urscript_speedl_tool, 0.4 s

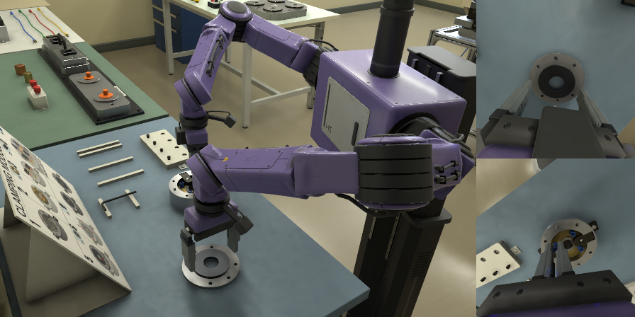R -96 604 918, 0 100 0, 25 0 -97, 11. L -41 635 640, -1 100 0, 83 1 55, 92. Base. Camera 680, 1 53 85, 100 -2 0

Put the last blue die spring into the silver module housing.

speedl(in_tool([0.002, 0.001, 0.037, 0.00, 0.00, 0.00]), a=5) # right
rq_move(255) # right
speedl(in_tool([0.000, 0.000, 0.000, 0.00, 0.00, 0.00]), a=5) # left
rq_move(6) # left
set_base([0.000, 0.000, 0.000])
